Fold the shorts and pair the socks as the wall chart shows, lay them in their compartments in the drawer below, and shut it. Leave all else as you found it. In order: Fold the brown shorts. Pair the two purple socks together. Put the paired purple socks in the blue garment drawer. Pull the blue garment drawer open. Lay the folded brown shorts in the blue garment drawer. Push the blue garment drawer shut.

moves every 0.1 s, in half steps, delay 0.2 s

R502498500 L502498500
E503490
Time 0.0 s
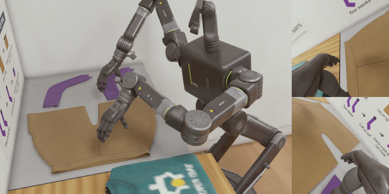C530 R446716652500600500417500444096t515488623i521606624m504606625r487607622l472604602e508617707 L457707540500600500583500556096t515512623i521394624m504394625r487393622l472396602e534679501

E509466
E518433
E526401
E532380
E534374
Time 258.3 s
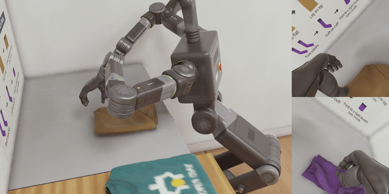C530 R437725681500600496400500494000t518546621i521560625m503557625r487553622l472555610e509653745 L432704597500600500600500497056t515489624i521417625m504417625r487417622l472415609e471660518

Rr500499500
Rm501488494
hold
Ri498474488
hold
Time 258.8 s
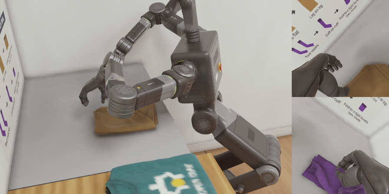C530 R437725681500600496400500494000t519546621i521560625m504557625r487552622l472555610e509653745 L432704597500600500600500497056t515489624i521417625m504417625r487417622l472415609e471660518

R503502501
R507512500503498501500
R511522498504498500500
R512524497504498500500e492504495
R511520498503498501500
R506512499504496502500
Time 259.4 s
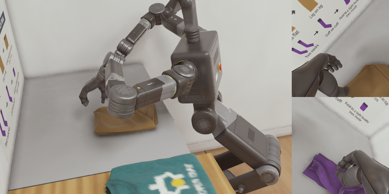C530 R438728681501600498400500494000t519546621i522560625m504556625r487552622l472555610e508654744 L432704597500600500600500497056t515489624i521417625m504417625r487417622l472415609e471660518

R504508500t502533479i497474488
Rt500522489i498481493m501492497r500502500l500501500
Rt497500499i498493498m500500499r500506500l500506500
Rt496488503i498499500m500503500r500508500
Rt496487503i499500500m500504500l500506500
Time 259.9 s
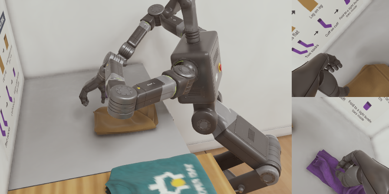C530 R439731681500600500400500492000t519546622i522560626m504556625r487553622l472555610e507655744 L432704597500600500600500497056t515489624i521417625m504417625r487417622l472415609e471660518

Rt496488503m500504501
Rt498492501i500503500m500504501r500504500l500504500
Rt500497500m500503500l500504500
hold
Ri500501500
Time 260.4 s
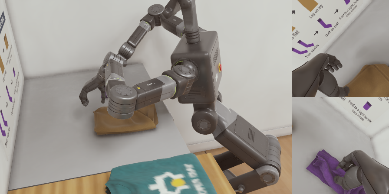C530 R439731681500600500400500492016t514530625i521561626m504562626r487562622l472563610e507655744 L432704597500600500600500497056t515489624i521417625m504417625r487417622l472415609e471660518

R503500501t500498500i500503500m500503500r500503500l500503500
Ri500503500
R503498501502500499500
hold
R501498502500500500500t500497500i500503500m500503500r500503500l501503500
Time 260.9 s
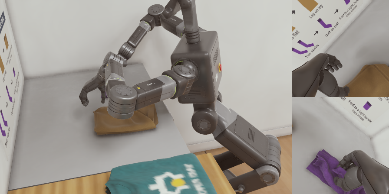C530 R439731681500600500400500492022t515529625i521565625m504566625r487566622l472568610e507655744 L432704597500600500600500497056t515489624i521417625m504417625r487417622l472415609e471660518

hold
Rm500502500
hold
R502496499t500498500i500501500m500501500r500501500l500501500
R502490499500504500500
R502480499500506500500i500501500
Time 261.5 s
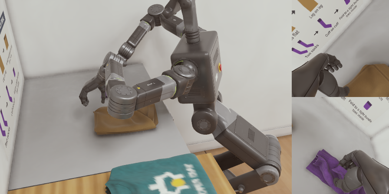C530 R439731681500600500400500492027t515526624i521568625m504568625r487569622l473571610e507655744 L432704597500600500600500497056t515489624i521417625m504417625r487417622l472415609e471660518

R503466501500508500500i500501500
R503456501500508500500i500501500m500501500r500501500l500501500
R503452501500508500500
R503458498500510500500t501499500i500501500e504474495
R502466499500514500500e498476489
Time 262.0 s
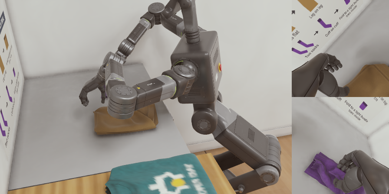C530 R439724681500600500400500498030t514525624i521569626m504570625r487570622l473572610e508650743 L432704597500600500600500497056t515489624i521417625m504417625r487417622l472415609e471660518

R502476499500518500500t500499500i500501500m500501500r500501500l500501500e494482487
R501484497500524500500t500499500e488488484
R501486495501530502500t500499500i500501500l500501500e482488478
R501486495501532502500e480488475
R502488492500530500500t500499500r500501500l500501500e480490475
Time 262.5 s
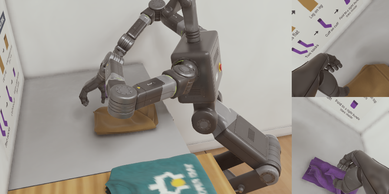C530 R439717680500600500401500515032t515523624i521571626m504571625r487571622l473573610e506646739 L432704597500600500600500497056t515489624i521417625m504417625r487417622l472415609e471659518

R500488493500530500500e479486469
R500490493500530500500t500499500i500501500m500501500
R501490490500530500500
R501492490500530500500t500499500l500501500
R501494490500532500500
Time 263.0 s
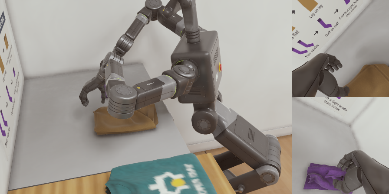C530 R439715678500600500409500542034t515522624i521572626m504571625r487572622l473574610e501643732 L432704597500600500600500497056t515489624i521417625m504417625r487417622l472415609e471660518

R501496490500532500500t500499500i500501500m500501500r500501500l500501500
R501496490500530500500
R501496490500530500500
R501498490500532500500
R501500490500532500500t500499500l500501500e481498465
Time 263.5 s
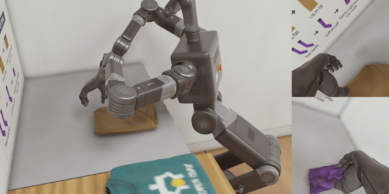C530 R439714675500600500425500566036t515522624i521573626m504573625r487573622l473575610e495642724 L432704597500600500600500497056t515489624i521417625m504417625r487417622l472415609e471660518

R501502490500532500500e482496462
R501500490500532500500e481504465
R503502489500532500500e480508463
R503504489500532500500
R500504488500532500500
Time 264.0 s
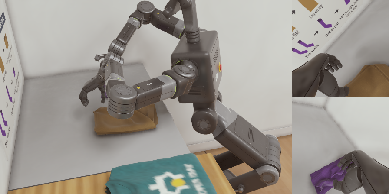C530 R438714672500600500448500585037t515521624i521573626m504573625r487573622l473575610e490643714 L432704597500600500600500497056t515489624i521417625m504417625r487417622l472415609e471660518

R502506487500532500500m500501500r501501500
R502508487500532500500
R502508487500532500500
R502508487500532500500
R502508487500528500500
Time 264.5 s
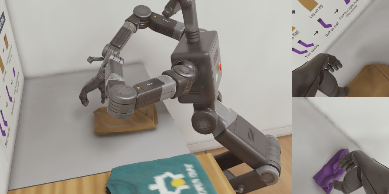C530 R438716668500600500476500597038t515521624i521573626m504574625r488574622l473575610e486647706 L432704597500600500600500497056t515489624i521417625m504417625r487417622l472415609e471659518

R501504495500516500500
hold
R503498501
hold
R502500499501500502500m500499500
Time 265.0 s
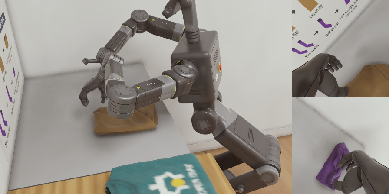C530 R438718666500600500492500600038t515521624i521573626m504574625r488574622l473575610e484649702 L432704597500600500600500497056t515489624i521417625m504417625r487417622l472415609e471659518

R500508496503502501500
R498516492503504501500t500502500i500498500r500498500l500499500e490522483
R494522490503504501500t500501500i500499500m500499500r500499500e486540485
R494524490505504501500i500499500r500498500l500498500e486548485
R498528492505504501500t501506499i500497499m500498499e488548484
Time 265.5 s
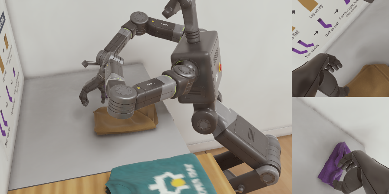C530 R437721665500600502494498600036t515522624i521572626m504573625r488573622l473575610e482653700 L432704597500600500600500497056t515489624i521417625m504417625r487417622l472415609e471660518

R500530496505504501500t500501500i500499500m500499500r500498500e491550489
R499530498t500505499i500497499m500498499e492548491
R499530498t500498500i500501500m500500501e493550497
R500522500501500502500m500499500e496538498
R501518502503500501500t500498501i500501501e498526497
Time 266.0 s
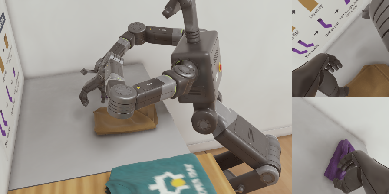C530 R436729663500600506496494600030t515526624i521569625m504571625r488571622l472574610e480666698 L432704597500600500600500497056t515489624i521417625m504417625r487417622l472415609e471660518

R503508501t500499501i500501501
Rt500504500i500498500m500499500r499495500l500495500
Rt501510498i500495499m500497500r499494500l500493500
Rt500508498
R501498502t500503500i500498500r500496500l500496500
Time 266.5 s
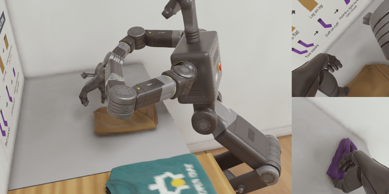C530 R436732663500600507496493600027t515527624i521569625m504569625r487567622l472569610e480670697 L432704597500600500600500497056t515489624i521417625m504417625r487417622l472415609e471660518

Rm500499500
Rt500498501m500499500l500498500
Ri500499500m500498500r500498500l500498500
Rl500498500
Rr500498499
R503500501l500499500
R503502501
R503506501
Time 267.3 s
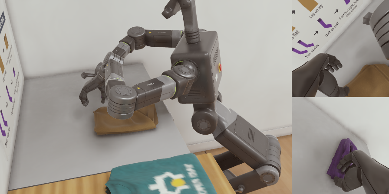C530 R436732663500600507496493600022t515529624i521566625m504565625r487561621l472563610e479670697 L432704597500600500600500497056t515489624i521417625m504417625r487417622l472415609e471660518

R502506503
R502506503
hold
hold
R503506501l500499500
Rt500499500r500501501l500501500
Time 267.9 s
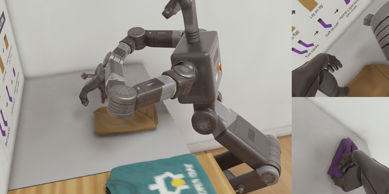C530 R436733663499600507497493600021t515530624i521566625m504565625r487561621l472563610e479670697 L432704597500600500600500497056t515489624i521417625m504417625r487417622l472415609e471660518

R502504499r500503501l500503500
R503504498t500498500m500501500r500505500l500505500
R502506496t500499500m500500501r500503500l500503500
Rt500503500i500498500m500499500r500498500l500498500
R502504496t501513497i500493498m500496499
R504504495t503526490i499485495m501493497
R504506495t505537481i499479492m501489496r500498500l501498500
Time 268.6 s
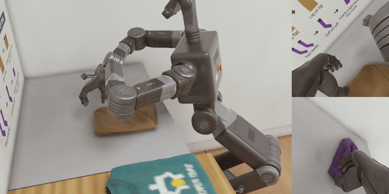C530 R436733663499600508497492600020t515531623i521566625m504565625r487563622l472565610e479671696 L432704597500600500600500497056t515489624i521417625m504417625r487417622l472415609e471660518

Rt504531482i499482493m501490497
R502504496i499481492r500499500l500498500
R504504495t505525485i499479492m500491498r500498500l500497500
Rt505525484i500478491m500491497
R504506495t506526484i501477491m500490497r500497500l500497500
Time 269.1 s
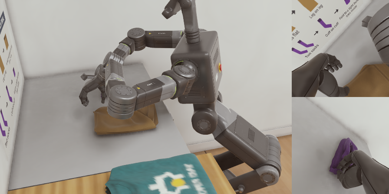C530 R435734662499600508497492600000t515548618i519561624m505559623r487559621l472562610e479671696 L432704597500600500600500497056t515489624i521417625m504417625r487417622l472415609e471660518

Rt506527483i502476490m500490496l500497500
R504506495r500498500
R504506495t507528483m501490496r500498500
hold
Rt507528482i504475490m501489496l500499500
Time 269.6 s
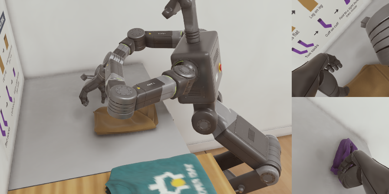C530 R436733661499600508497492600000t514548619i516561624m503558623r487556621l472558610e479671695 L432704597500600500600500497056t515489624i521417625m504417625r487417622l472415609e471660518

Rt507528482r500499500
R503504498i503474489r500499500l500499500
Rt505529481m501489495r500499500l500498500
Rr500499500
Ri500474488
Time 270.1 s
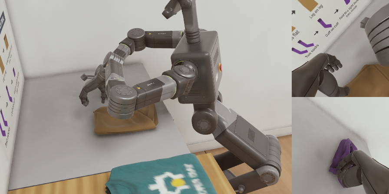C530 R436733660499600508497492600000t516548619i520560625m503556624r487554621l472556610e479671695 L432704597500600500600500497056t515489624i521417625m504417625r487417622l472415609e471660518

hold
hold
R502492503496500500500
R502476508490500499500
R504460514487500498500t505529481
R505452520486500499500e508462533
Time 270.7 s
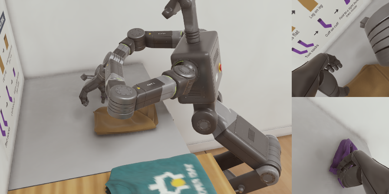C530 R436732661499600506496494600000t516548619i520560625m503556624r487553621l472555610e479670697 L432704597500600500600500497056t515489624i521417625m504417625r487417622l472415609e471660518

R505450527483500499500e513450541
R503450536481500500500e519448551
R501456544477500500500t505529481r500499500e525452560
R501460551474500499500e530464569
R503468555476500498500e531478567
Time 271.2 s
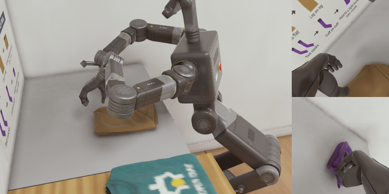C530 R436720667500600491496509600000t516549619i520561625m503556624r487553621l472555610e484658710 L432704597500600500600500497056t515489624i521417625m504417625r487417622l472415609e471659518

R502476553476500498500e534482564
R502484553476500498500t505529481e532488558
R503488552476500498500e536498560
R504492549478500499500
R502494546481500500500i500473488
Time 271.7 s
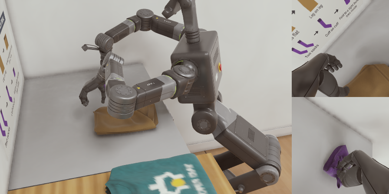C530 R436714680501595468497532595000t516549619i520561625m503556624r487552621l472555610e493654727 L432704597500600500600500497056t515489624i521417625m504417625r487417622l472415609e471660518

R502496541483500499500m501489496
R503496536486500499500
R503498524490500499500t505530480l500499500
R503500510496500500500i500472487r500499500
R501498502m502490494
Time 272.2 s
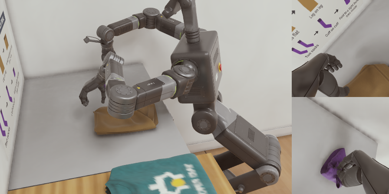C530 R436713690502589453497547588000t516549620i519561626m503555624r487552621l472555610e500657737 L432704597500600500600500497056t515489624i521417625m504417625r487417622l472415609e471660518

Rm502489494l500499499
Rt505530480
hold
R502500508496500500500
R504500519491502501500
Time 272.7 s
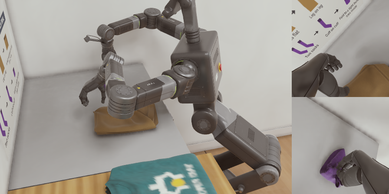C530 R436713690502588453497548588000t517549620i522560626m504554624r487551621l472553609e500657737 L432704597500600500600500497056t515489624i521417625m504417625r487417622l472415609e471660518

R505504527486502499500
R503506531481500500500
R504510537478500499500
R505514539478500499500
R505516539478500499500
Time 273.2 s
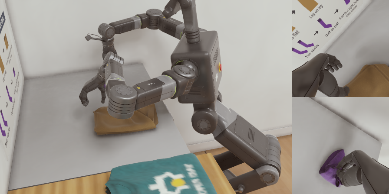C530 R436714696502582443498558582000t517550620i522561626m504554624r487551621l472553609e505661744 L432704597500600500600500497056t515489624i521417625m504417625r487417622l472415609e471660518

R506518536477500500500
R505520535479500501500
R505524532481500500500
R505524527483500499500e517518513
R506522525484500500500
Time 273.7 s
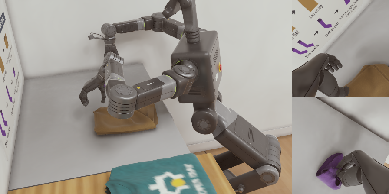C530 R437719705502569428498573569000t517550620i522561626m504554624r487551621l472553609e512669750 L432704597500600500600500497056t515489624i521417625m504417625r487417622l472415609e471660518

R503514517
hold
hold
hold
hold
